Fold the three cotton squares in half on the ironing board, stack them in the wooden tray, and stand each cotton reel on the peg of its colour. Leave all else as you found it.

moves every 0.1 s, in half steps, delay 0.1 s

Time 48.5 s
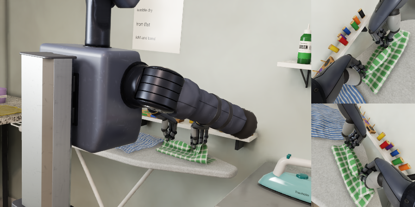C511 R547620624500600500503500600000t515549621i522560626m503557625r488552621l473553609e568567522 L520620647501600499412500452000t514453621i521442626m503443624r488447622l472445609e418572629

R500516486e500516488 L494514498
R502514487 L493514500
R502512489i498474488 L493512500
R502510489 L493510500
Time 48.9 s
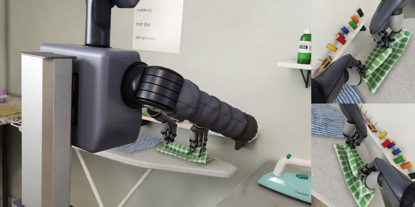C511 R546623622500600500503500600000t515549621i522560626m503557625r488552621l473553609e568570520 L519623645501600499412500452000t514453621i521442626m503443624r488447622l472445609e417574628

hold
L495504504
hold
hold
R504502498t505527483i498476489m501490495l500501500 L498502503t506472483i498522490m502508497
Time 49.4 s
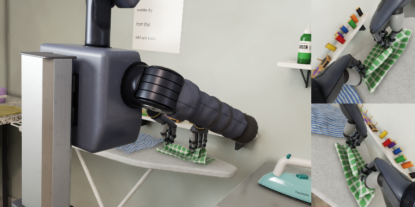C511 R546623621500600500503500600000t515549621i522560626m503557625r488552621l473553609e568570520 L519624645501600499412500452000t514453621i521442626m503443624r488447622l472445609e417574628

R501502498t502511494i498485494m501495498r500503500l500504500 L501502503t503487494i499513495m501504499r500497500l500497500
R501502498t501492502i500495498m501500500r500507500l500506500 L502500501t500506501i498502499m501499501r500494500l500494500
R500500500t501484504i501499499m501503501r500508500l500506500 L501500498t499514503i497498500m500496501r500493500l500494500
Rt500481504i500502499m501505500r500507500l500507500 L501500498t500517503i498496500m500494501r500493500l500493500
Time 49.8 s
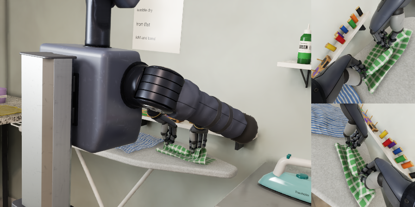C511 R546623621500600500503500600001t516542623i521558625m504558625r488558621l473559609e568570520 L520624645500600500413500451001t515459623i522442625m504442625r488442622l472440609e418574628

R497500501t500486502 Li499495500r500496500
R497500501t500495500i500502500m500502500 Lt500504501m500498500
Rt500498500i500503500m500503500r500503500l500504500 L502498501t500502500i500497500m500498500r500497500l500497500
Rr500503500
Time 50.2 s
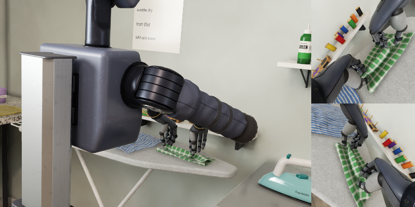C511 R546623621500600500503500600017t515530624i521562625m504562625r488562621l473564609e568570520 L520624645500600500413500451017t515470625i521438625m504437625r487438622l472436609e418574628

R499498502t500497500i500504500m500504500r500505500l500505500 Lt500503500i500497500m500497500r500496500l500496500
Ri500503500 L502498501t500503500i500497500m500497500r500497500
R499498502t500497500i500504500m500503500r500504500l500503500 Lt500503500i500497500m500497500r500497500l500497500
R502498501t500497500i500503500m500503500r500503500l500503500 L502498501t500504500i500496500m500496500r500497500l500496500
